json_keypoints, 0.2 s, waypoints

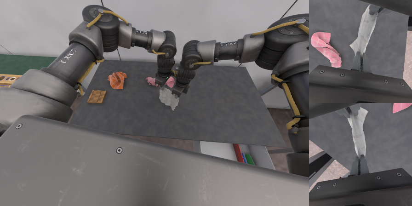R 492 -50 992, 0 1 -100, 93 -37 -1, 3. L 539 51 992, 0 0 -100, -93 37 0, 4. Base. Head 12 60. Camera 115 14 1525, 49 10 -87, 21 -98 0
{"right": {"points": [491.9, -51.0, 1111.8, 480.9, -45.6, 991.9, 502.5, -54.1, 991.7]}, "left": {"points": [538.5, 51.4, 1112.5, 527.4, 55.2, 992.4, 549.8, 46.4, 992.5]}, "base": [0.0, 0.0, 0.000], "head": [0.210, 1.048]}

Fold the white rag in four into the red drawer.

{"right": {"points": [527.0, -55.6, 1114.6, 517.2, -53.2, 994.6, 536.6, -57.9, 994.6]}, "left": {"points": [555.3, 54.9, 1115.3, 545.4, 56.7, 995.2, 565.4, 52.0, 995.3]}}
